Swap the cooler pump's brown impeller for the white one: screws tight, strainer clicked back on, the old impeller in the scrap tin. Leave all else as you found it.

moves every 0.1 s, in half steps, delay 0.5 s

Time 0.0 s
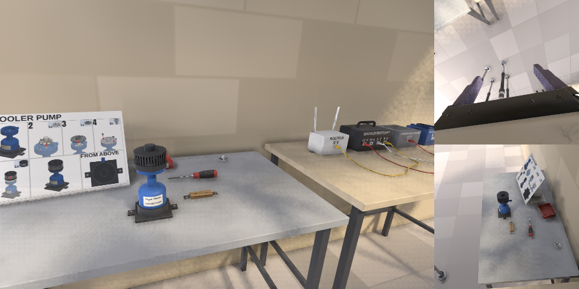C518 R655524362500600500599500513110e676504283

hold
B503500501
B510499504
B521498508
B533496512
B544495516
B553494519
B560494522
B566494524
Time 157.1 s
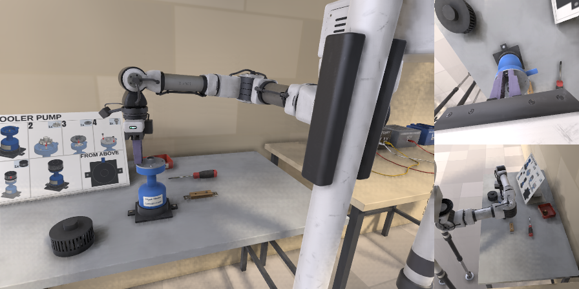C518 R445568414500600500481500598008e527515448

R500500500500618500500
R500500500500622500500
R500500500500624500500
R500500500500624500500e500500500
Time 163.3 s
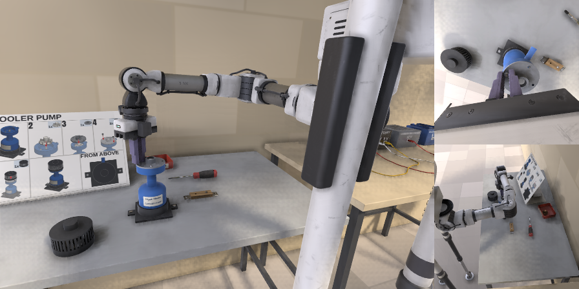C518 R445568414500600500546500589012e528514448

R500500500500508500500e497506499
R500500500500548500497e497506499
R500500500500592500500
R500500500500618500500
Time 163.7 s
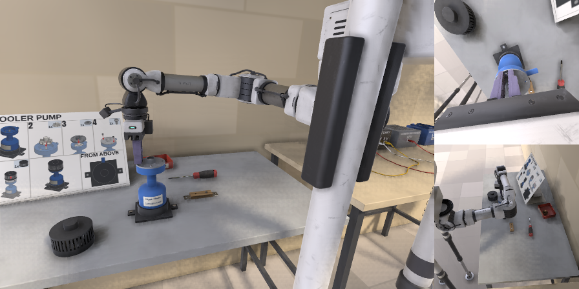C518 R445568414500600500482500598008e528515448

R500500500500624500500
R500500500500624500500
R500500500500624500500e500498500
R500500500499624498500
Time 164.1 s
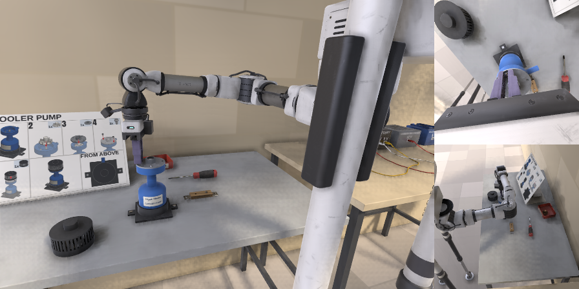C518 R445568414500600500502500600008e527516448

R500500500499624498500
R500500500500624500500
R500500500500624500500
R500500500500624500500e503498501
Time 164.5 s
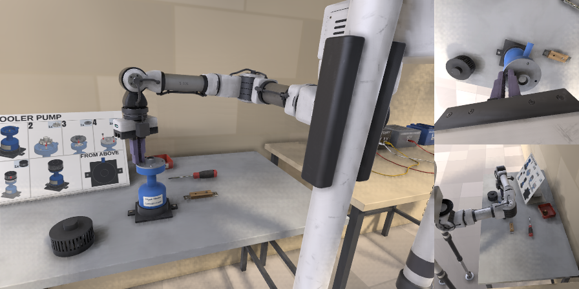C518 R445568414500600500576500565008e528514448

R500500500500624500500
R500500500500624500500
R500500500499622498500
R500500500499622498500
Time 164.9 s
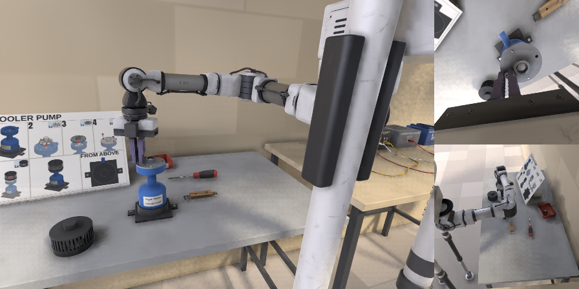C518 R445568414500600500599500484008e528513448

R500500500500624500500e500496500
R500500500502624499500
R500500500500624500500
R500500500500624500500
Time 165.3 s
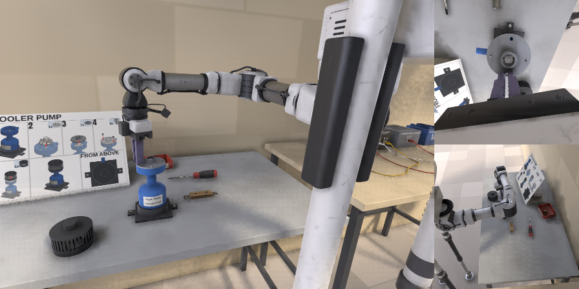C518 R445568414499600500552500415008e528512448

R500500500500624500500
R500500500499624498500
R500500500499624498500
R500500500500624500500e499492498
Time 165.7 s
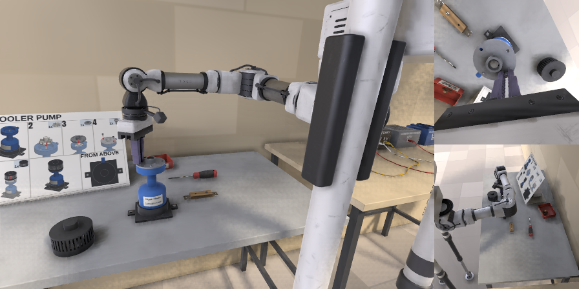C518 R445568414500600500470500405008e528511448

R500500500500624500500
R500500500500624500500
R500500500499616498504
R500500500499584498500
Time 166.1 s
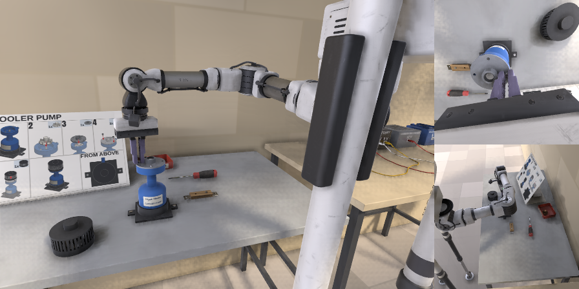C518 R445568414500600500408500461008e528508448

R500500500500546500500
hold
R500500500500504500500
hold
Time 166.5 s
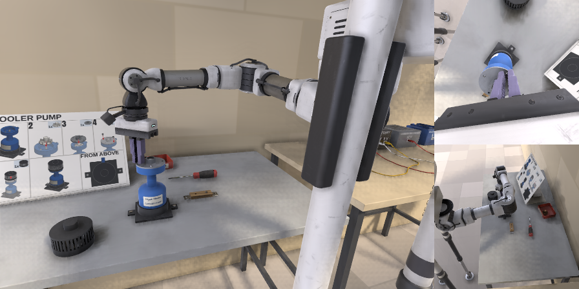C518 R445568414500600500410500544008e528506448

hold
hold
hold
R500500500500452500500
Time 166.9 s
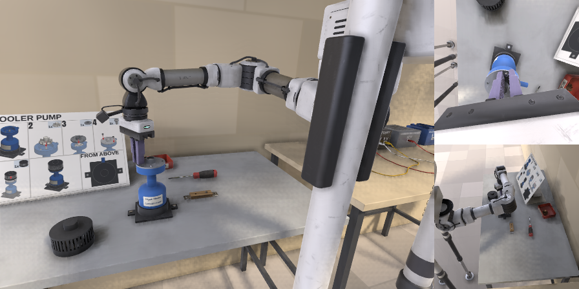C518 R445568414500600500427500569012e528505447

R500500500500404500500
R500500500500376500500
R500500500500374500500e502518504
R500500500501374502500
R500500500501376502500
R500500500500376500500
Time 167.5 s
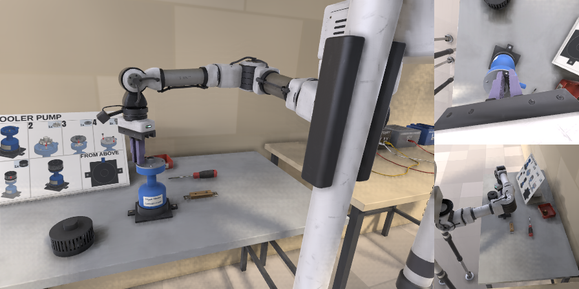C518 R445568414500600500415500552012e528505447

R500500500500374500500
R500500500500374500500
R500500500501374502500
R500500500501376502500
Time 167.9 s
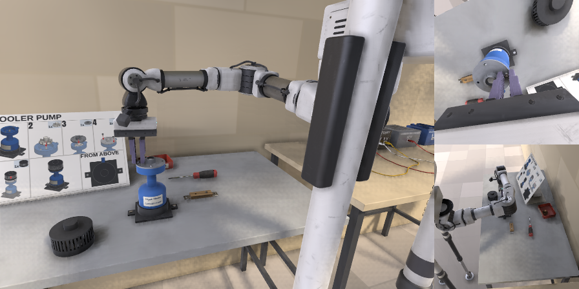C518 R445568414500600500405500469012e528508448

R500500500500376500500
R500500500500374500500e501516502
R500500500500374500500
R500500500500374500500
